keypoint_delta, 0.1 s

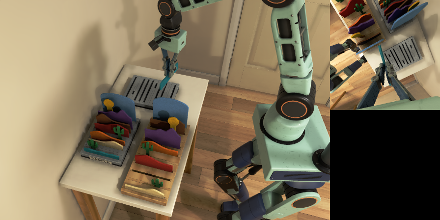R 20 800 886, -1 100 0, -87 -1 49, 5. Base. Camera 1823, 0 76 65, 100 0 0

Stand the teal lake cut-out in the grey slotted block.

R507527541497500508503500496
